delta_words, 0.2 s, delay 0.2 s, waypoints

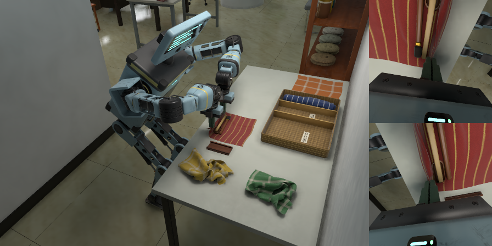R 80 981 1277, 0 100 0, 88 0 -47, 2. L 153 980 1404, 0 100 0, -88 0 47, 2. Base. Camera 1825, -4 60 80, 100 7 0

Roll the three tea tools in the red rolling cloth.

R right 29 up 3 near 15 tipaway 0 close 2 L right 28 up 3 near 15 tipleft 1 close 1 B500500500
